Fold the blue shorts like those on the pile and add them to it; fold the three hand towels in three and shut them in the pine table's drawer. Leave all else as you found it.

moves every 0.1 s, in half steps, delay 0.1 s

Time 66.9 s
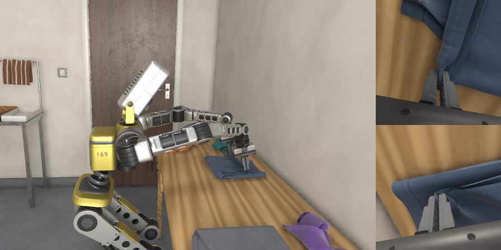C514 R583642587523597509404524485005e519583533 L574643645521598504404522481007e492590658

hold
L500500500
hold
hold
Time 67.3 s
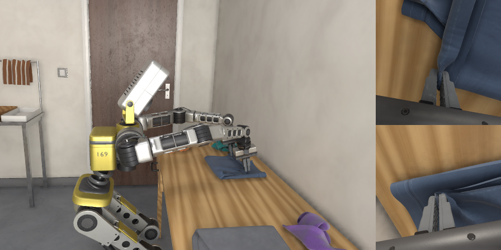C514 R584643588523597510404524486005e519584533 L575644645521598504404521481007e492591657

hold
hold
R504500500503500499525 L504500500500500500523
R511502502504500498500 L511500502501500498500
R513504501504500498500 L512502500
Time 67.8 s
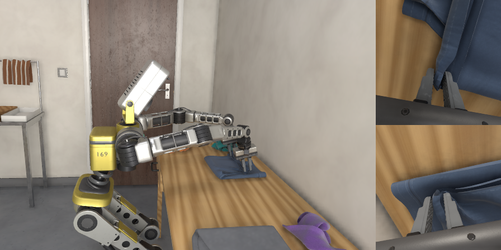C514 R585643587523597512404525486030e519584533 L576644646521598504404522481030e493591656

R511502502504500498500 L512502500501502498500
R510502504504500498500 L511502502
R511500502503500495512 L511500502500500496512
R512494503503500495500 L513494501502500494500
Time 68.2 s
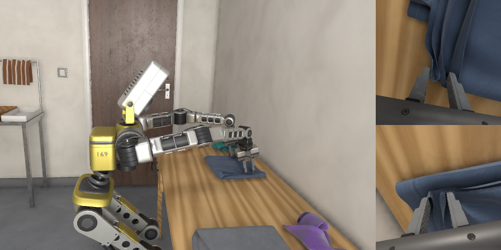C514 R588644588525596514405527487042e519586533 L578644646523597504404524482042e494592654

R513486501504500493500 L515488502502500494500
R514484504504500493500 L514484500502500494500
R515482502504502493500 L512482503502500494500
R514484504504502493500 L512482503502500494500
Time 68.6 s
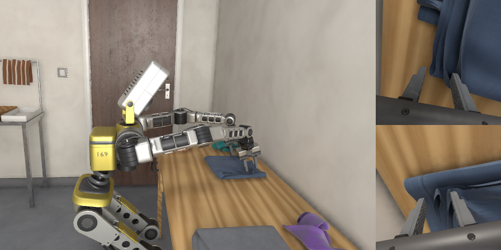C514 R591640589530594517406532488042e519585533 L581641646528596506406528483042e494591653

R511482502504502493518 L511482502500500496518
R492472497501500498500 L494470498500500500500e495478504
R473458494497498505500 L473458494498500506500
R462450492496498507500e492452483 L462450492499500509500
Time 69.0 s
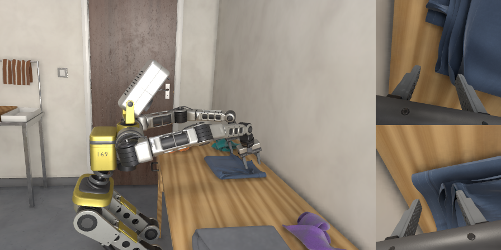C514 R589634588531593518406533488060e519580530 L580634646528596506406528483060e493587654

R459452493496500507500 L462452492498500511500
R460454491495500508500 L462452492498500511500
R462454492495498508500 L463452495497500508500
R461454494495498508500 L462452492497500508500
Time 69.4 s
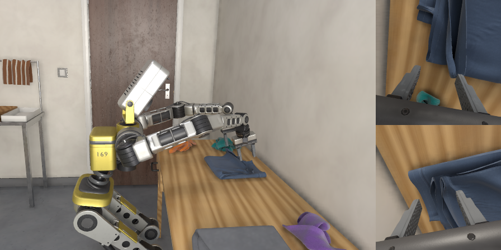C514 R581624587526595514405528487060e516571527 L571624644521598504404522482060e490581657

R458454492495500508510 L459454490498500511510
R440468486492500512500 L443466485499500513500e478474519
R424480478491500518500 L424480482498500515500e467478536
R415484474489498521500 L415484481498500515500
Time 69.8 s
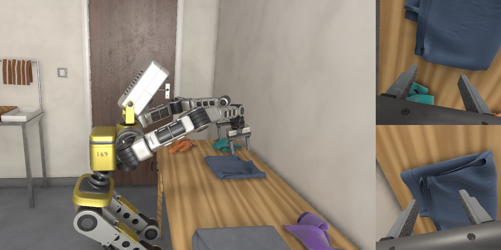C514 R566616583515598508403516485070e514563522 L557616641511599503402512482070e485576662

R413486473489498521500 L415486481496500517500
R412486475489500521500 L413486480496500517500
R419486475490500520500e483472478 L417486481498500515500
R449492484494498513500 L448490488
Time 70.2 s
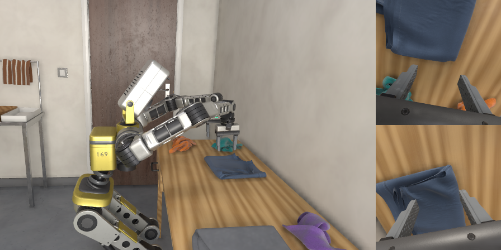C514 R550613578503600501401503484070e511557516 L541613637502600501402502482070e478574670

R483498494497500505500 L484498495500500504500
R500502500 L501502498
L501502498499500502500
R499504502500500500492 L498504499498500499492
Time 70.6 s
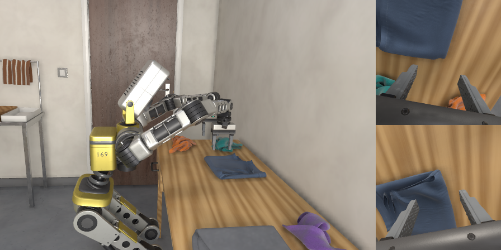C514 R547613577500600500401500484070e510556515 L538613636500600501402500482070e477574670

R500526504502498494500 L499526494500500493500
R497550508503496488500 L496548491500500488500e484514521
R495560508502496485500 L495560490502502485500e481520526
R496560510502496485500 L493562488502502485500e482522524
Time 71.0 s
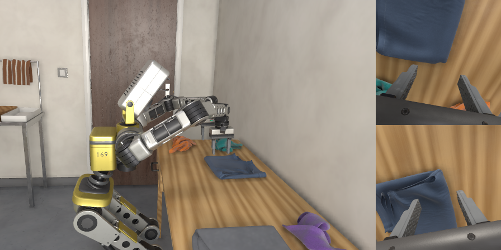C514 R547623579509600502402509481062e511557514 L537623635509600502402509483062e475577674

R496560510504496486500 L493562488501502484500e483522523
R496560510503498488500 L495560490500500486500
R498550506501498491500 L497548493501500491500
R502540504 L501538498
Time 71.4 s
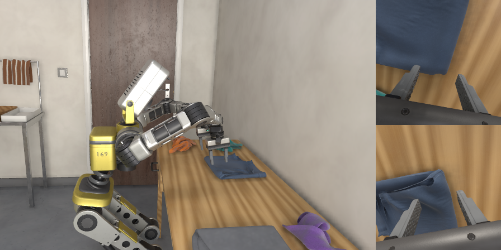C514 R546634580517599503404517480062e512558514 L537634633517599502403517483062e472582678

R506534499 L504534500
R506532499 L506534502
R504532500 L504534500
R503530502 L504530500
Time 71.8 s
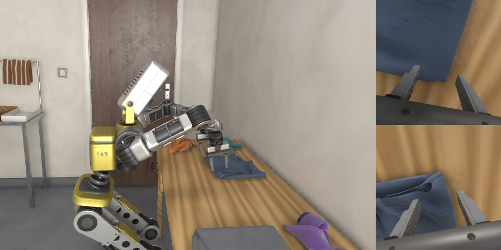C514 R547641580517599503404517479062e514562515 L538641633517598503403517483062e473585678

R502520501 L503520499
hold
hold
hold
R500500500 L500502500
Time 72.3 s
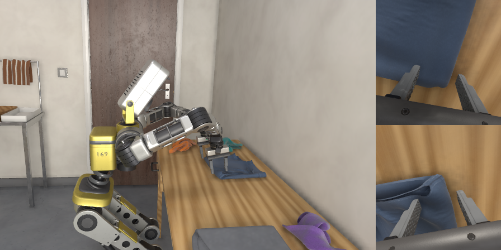C514 R547644580517599503404517479062e514563516 L538644633517599502403517483062e473587678

R501504498 L500504500
L502508501
R500504500 L502510501
R502504501 L502510501
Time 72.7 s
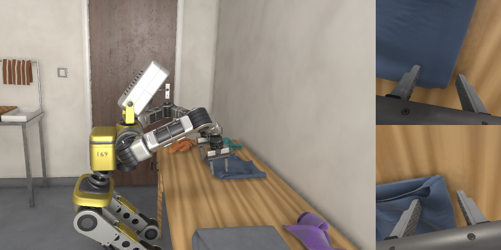C514 R548645580517599503404517479062e514563516 L538645633517599502403517483062e474587678

R502504501 L500508500
R502506501 L500508500
R502506501 L500510500
R500508500 L503510499
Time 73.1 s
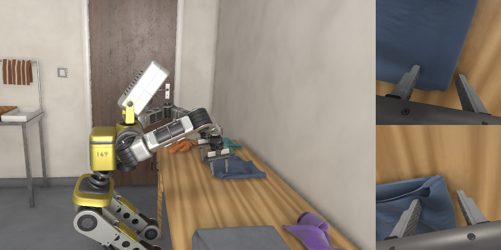C514 R548646580517599503404517479062e515564516 L538647633517599503403517483062e474588678

R500508500 L503510499
R502508501 L502510501
R502508501 L502510501
R502508501 L502512501
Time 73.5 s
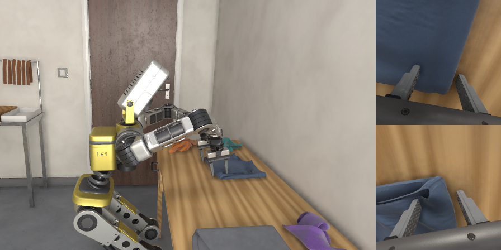C514 R548647580517599503404517479062e515565517 L539649633517599502403517483062e474589678

R503508499 L502514501
R503508499 L502512501
R502508501
R502508501 L502510501
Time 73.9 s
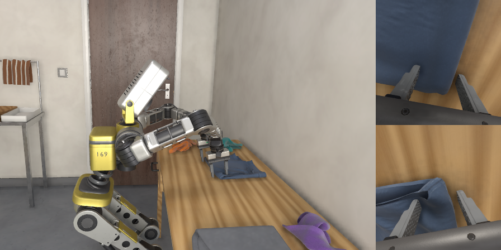C514 R548649580517599503404517479062e516566517 L539649633516599502403516483062e474589677

R502510501
hold
R502508501
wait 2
R502506501501500498488 L502510501498500499488
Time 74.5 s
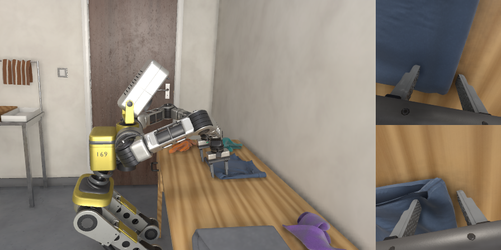C514 R548649580516599503404517479062e516566517 L539649633516599503403517483062e474589677

hold
hold
R502506501
R502506501500500500487 L506510502501500498487
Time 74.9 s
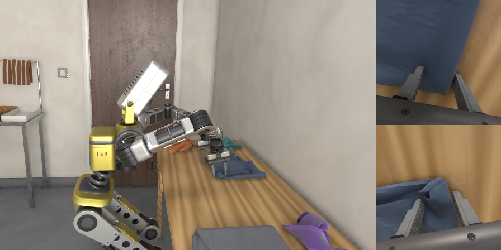C514 R548649580517598504404517479050e516566517 L538649633516599502403516483051e474589678

hold
L502508501501500498497
R500506500
hold
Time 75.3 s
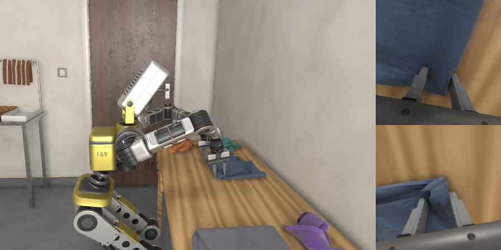C514 R549649581517598504404518479038e516566517 L539649633517599503403517483036e474589678

R501508498
hold
L502510501
R501508498499500502490 L502510501499500502490
R501508498499500502490
R500508500500500500490 L501508503500500500497
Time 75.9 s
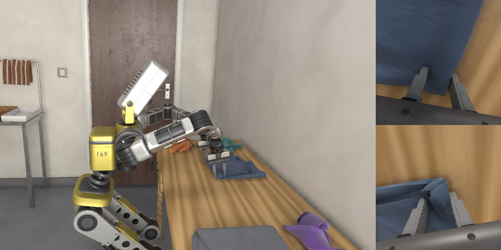C514 R549649581517598504404517480029e516566517 L539649633517598502403517483027e474589678

L499510502
hold
hold
R499508497498500503490 L497510501501500503490
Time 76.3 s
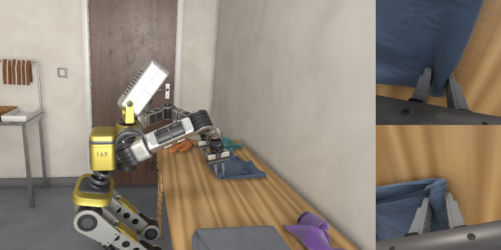C514 R549649581518598504404518480024e516566517 L539649633518598502403518483025e474589678

L497510501501500503490
R499510497499500502496 L497512501501500503496
hold
R499508497498500503493 L497512501500500504492
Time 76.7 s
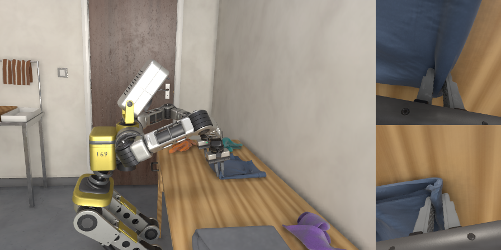C514 R549649581518598505404518479015e516566516 L539649633519598502403519483016e474589678

R499508497498502503493 L497512501500500504492
R499512497499502502495 L497514501500500504494
R499510497497500501495 L497512501501500503494
R499512494496500502495 L497514501501500503494
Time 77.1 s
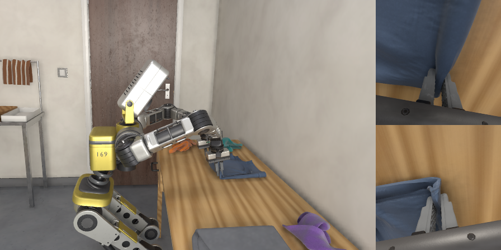C514 R549648581518598505404519480009e516566517 L539649633519598502403519483011e474589678

R499510494498500503495
R499510494498500503495 L497512501
hold
hold
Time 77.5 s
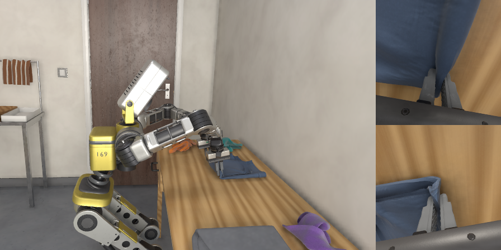C514 R549648581518598505404518480008e516566516 L539648633519598502403519483011e474589678

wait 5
R502498494 L499500502501500506500
R503484495496500507500 L502486501500500507500
R505476496 L504474500500500507500
R506470499497502505500 L506468502500500507500
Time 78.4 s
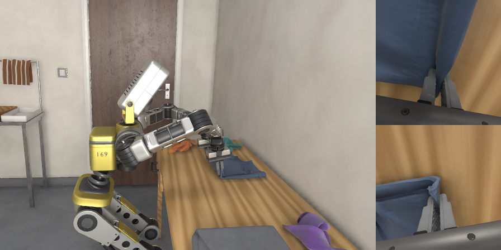C514 R549646581515599504403515479007e515565516 L540646633516599502403516483010e475588677

R507466497498502503500 L506464502
R506468499498500503500 L504466500500502504500
R506468499498500503500 L505466503501502506500
R507468500498500503500 L506468502501500506500
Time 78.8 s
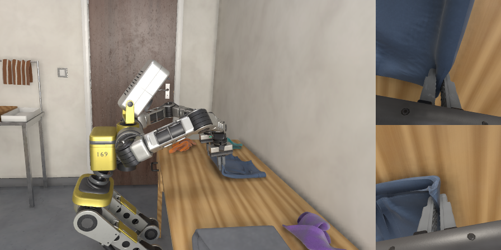C514 R550639580512599502403512480007e515564516 L541639633512599502402512484010e477585675

R506468499498500503500 L506468502500500504500
R507470497498500503500 L503468502500500504500
R504480498 L503480502
R501494498499500502500 L502494501
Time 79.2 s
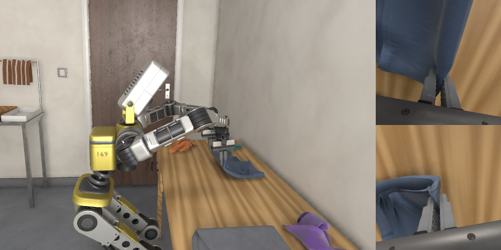C514 R552632580510600501403510480007e514563517 L542632633508600501402509484009e478583673

hold
hold
hold
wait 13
R503482499499500502500 L502482501502500501500
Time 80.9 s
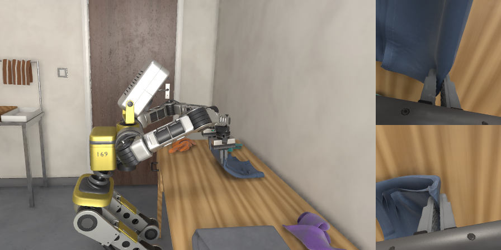C514 R552632580509600501403509480007e514563517 L542632633508600501402509484009e478583673

R507462500498500503500 L505462503501500503500
R509452501500500504500 L508452503500500504500e505474484
R506454502500500504500 L508452503500500504500
R507454500500500504500 L506452502500500504500
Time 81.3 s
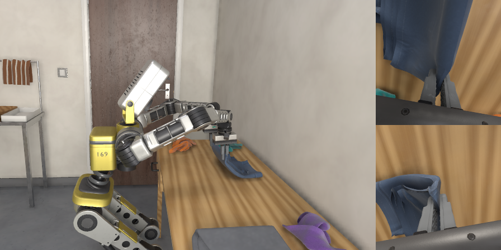C514 R553624581506600501402506480007e513562518 L544624634506600501402506484009e479579670

R509452501500502504500 L506452502500500504500
R508454503498500503500 L508454503500500504500
R506454502497500505500 L508454503500500504500
R506454502 L506452502500500504500
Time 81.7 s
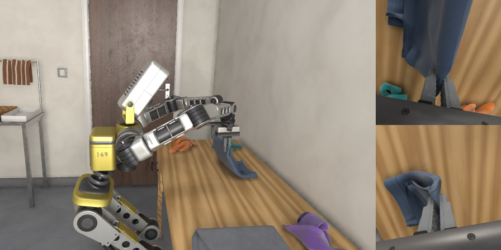C514 R555614581503600500402503480007e512561522 L545614634503600500401503483009e482575666

R507458500500500504500 L506456502
R504472500 L504474500501500503500
L502490501
hold
